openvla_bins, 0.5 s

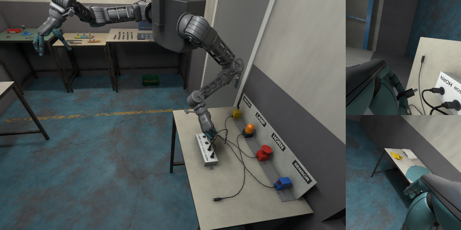R -547 -300 809, -4 75 66, -79 37 -48, 96, tips 15 -12 123, 21 106 124, 4 106 125, -13 107 122. L 214 116 909, 60 68 41, 9 -57 82, 0, tips 18 -35 106, 18 -57 108, 7 -45 63, -10 -42 56. Base. Camera 1693, 4 -75 -66

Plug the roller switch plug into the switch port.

128 128 128 128 128 128 255 128 128 128 128 128 128 128 128 128 128 128 128 111 122 184 128 187 84 0 128 128 128 128 128 128 128 128 128 128 128 128 128 128 128
